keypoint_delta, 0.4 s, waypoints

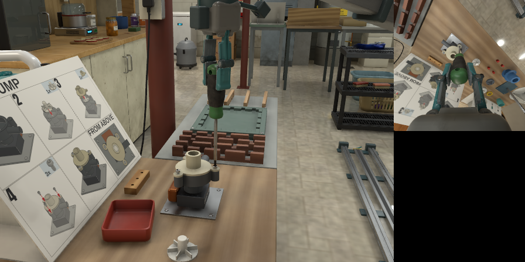R 35 146 662, 0 100 -1, 50 0 -87, 32. Base. Camera 407, 0 35 94, 100 0 0

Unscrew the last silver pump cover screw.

R498502497507500457495500550 B500499500
